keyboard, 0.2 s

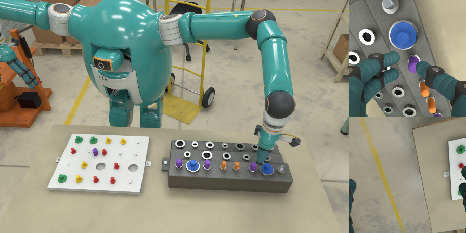R -579 554 774, 0 100 0, 97 0 -23, 126, tips 0 -75 146, 12 74 147, -12 74 147. L 281 680 522, 3 100 4, -48 5 -88, 19, tips 0 19 145, 12 -18 146, -12 -18 146. Base. Camera 830, 0 69 73, 100 0 0

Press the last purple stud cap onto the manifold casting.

L> a47 r1 w9 q1 z3
